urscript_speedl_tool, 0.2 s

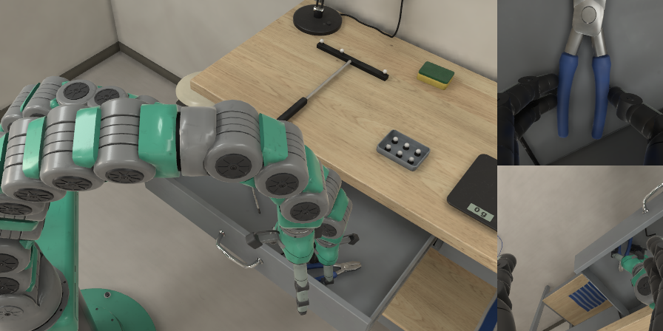R 91 871 509, 0 100 0, -24 0 97, 126, tips 0 -75 146, 12 74 147, -12 74 147. L 204 1220 715, 0 100 1, 20 1 -98, 48, tips 0 36 145, 12 -28 146, -12 -30 146. Camera 1236, 1 75 66, 100 -2 0

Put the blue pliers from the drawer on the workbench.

speedl(in_tool([0.000, 0.000, 0.000, 0.00, 0.00, 0.00]), a=5) # right
rq_move(0) # right
set_thumb([0.000, 0.000, 0.000]) # right
set_index([0.000, 0.000, 0.000]) # right
set_middle([0.000, 0.000, 0.000]) # right
speedl(in_tool([0.000, -0.001, 0.000, 0.00, 0.00, 0.00]), a=5) # left
rq_move(193) # left
set_thumb([0.000, -0.077, -0.032]) # left
set_index([0.000, 0.061, -0.027]) # left
set_middle([0.000, 0.062, -0.022]) # left
